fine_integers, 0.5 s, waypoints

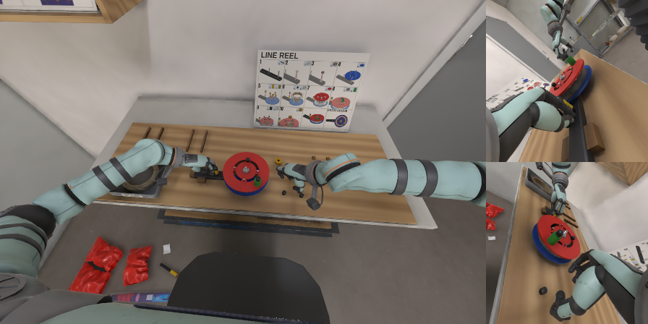R 395 -110 84, 1 1 -100, 71 71 1, 24, tips 13 14 90, 13 65 92, 5 36 63. L 442 160 39, 9 -28 -96, -25 92 -29, 0, tips 13 -43 102, 18 -47 106, 3 -41 103. Base. Camera 122 5 588, 56 6 -82, 8 -100 -1
39456,-10970,8381,11988,29000,134,2393,1314,1419,9042,1318,6517,9172,535,3627,6254,44181,15977,3937,-4017,30337,-4487,0,1253,-4281,10216,1817,-4686,10557,280,-4126,10331,0,0,0

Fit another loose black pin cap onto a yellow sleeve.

39523,-10983,2905,11994,29031,61,2419,1331,1365,9053,1319,6460,9165,536,3631,6229,44149,15996,2334,-4049,30471,-4292,14,1403,-4785,10023,1712,-3785,10201,332,-3768,10295,-7,-2,-4
